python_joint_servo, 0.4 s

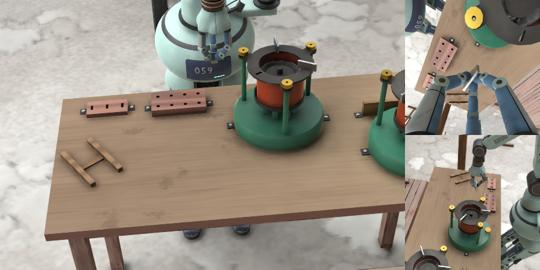R joints -1 -4 125 -1 52 -1, 329 3 257, 0 -1 -100, 100 5 -1, 1, tips 0 -11 146, 5 5 145, -6 5 145. Torso joints 278. Base. Camera 1838 -93 1289, -75 2 -66, 8 100 -5
arm.servo_j([-0.020, -0.069, 2.182, -0.020, 0.899, -0.019])
arm.gripper.move(0.001)
arm.move_thumb(0.000, -0.011, 0.146)
arm.move_index(0.005, 0.005, 0.145)
arm.move_middle(-0.006, 0.005, 0.145)
torso.move(0.278)
base.move(0.000, 0.000, 0.000)

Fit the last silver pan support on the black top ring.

arm.servo_j([-0.230, -0.014, 2.029, -0.041, 1.002, -0.108])
arm.gripper.move(0.015)
arm.move_thumb(0.000, 0.009, 0.133)
arm.move_index(-0.017, -0.009, 0.127)
arm.move_middle(0.016, -0.009, 0.127)
